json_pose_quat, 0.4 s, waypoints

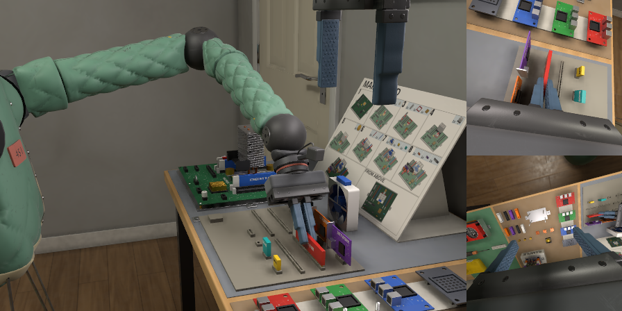R 576 -591 362, 0 0 -100, 0 100 0, 110. L 670 -274 32, -1 -61 -79, -100 1 0, 6. Base. Camera 324 -1054 435, 25 93 -28, 97 -26 -2
{"right": {"position": [0.576, -0.591, 0.362], "rotation": [0.001, 0.000, -1.000, -0.001], "gripper": 0.110}, "left": {"position": [0.670, -0.274, 0.032], "rotation": [0.231, 0.667, -0.670, 0.228], "gripper": 0.006}, "base": [0.000, 0.000, 0.000]}

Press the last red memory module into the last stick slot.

{"left": {"position": [0.671, -0.240, 0.092], "rotation": [0.210, 0.719, -0.614, 0.248], "gripper": 0.000}}
